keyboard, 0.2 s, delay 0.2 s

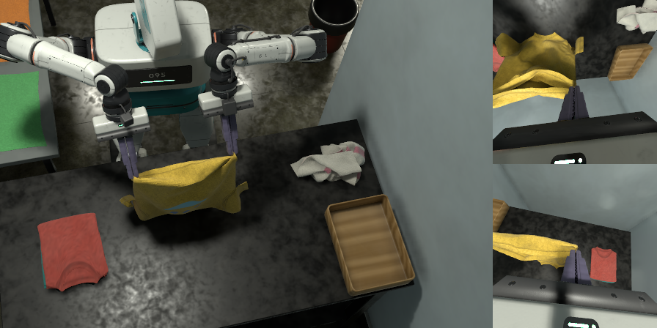R -178 1496 674, 16 84 -52, -96 0 -29, 2. L 74 1496 750, 16 84 -52, 96 0 29, 2. Base. Camera 1882, 7 90 43, 100 -7 0

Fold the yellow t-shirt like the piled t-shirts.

R> d8 r18 s28 k5 q1 l3 x2 L> d8 r19 s25 k5 l2 x2
